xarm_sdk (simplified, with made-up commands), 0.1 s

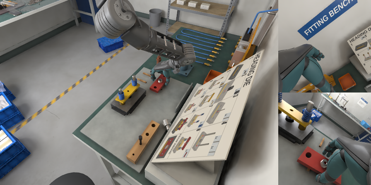R 291 -213 43, 0 -1 -100, -100 1 0, 62, tips 15 8 124, 24 86 126, 6 86 125, -10 40 66. L 456 -57 496, 0 0 -100, -100 0 0, 96, tips 15 12 123, 21 -106 124, 4 -106 125, -13 -107 122. Camera 571 -803 658, -39 55 -74, 83 56 -3
right.set_servo_cartesian([290.9, -212.6, 43.3, 180.0, -0.6, -90.3])
right.set_gripper_position(551)
right.move_thumb(14.9, 8.4, 124.4)
right.move_index(23.8, 85.6, 125.6)
right.move_middle(6.5, 85.7, 125.1)
right.move_ring(-9.7, 40.3, 66.2)
left.set_servo_cartesian([456.3, -57.1, 496.4, 180.0, 0.0, -89.9])
left.set_gripper_position(850)
left.move_thumb(15.1, 12.0, 123.1)
left.move_index(21.1, -105.7, 124.2)
left.move_middle(4.0, -106.3, 125.3)
left.move_ring(-12.5, -106.8, 121.6)

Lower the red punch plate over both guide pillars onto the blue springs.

right.set_servo_cartesian([291.0, -212.8, 36.7, 180.0, -0.5, -90.4])
right.set_gripper_position(552)
right.move_thumb(15.0, 7.9, 124.4)
right.move_index(23.8, 86.2, 125.5)
right.move_middle(6.4, 85.7, 124.8)
right.move_ring(-9.7, 40.1, 66.0)
left.set_servo_cartesian([456.3, -57.0, 496.5, 180.0, 0.0, -89.9])
